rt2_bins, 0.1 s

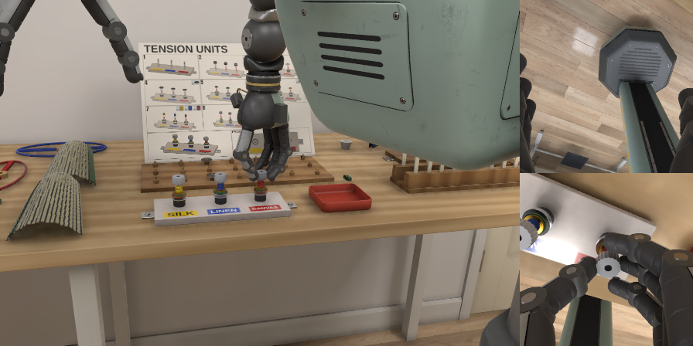R 467 -101 73, 0 1 -100, 5 -100 -1, 16, tips 0 -16 145, 23 7 144, 0 18 147, -23 7 144. L 360 246 282, 0 0 -100, 0 -100 0, 126, tips 0 76 145, 23 -74 147, 0 -74 147, -23 -74 147. Base. Camera -178 380 356, 76 -56 -34, -59 -81 2

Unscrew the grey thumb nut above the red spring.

0 128 128 128 129 127 171 253 128 128 128 128 128 128 128 128 128 128 128 128 128 128 128 128 128 128 0 128 128 128 128 128 128 128 128 128 128 128 128 128 128 128
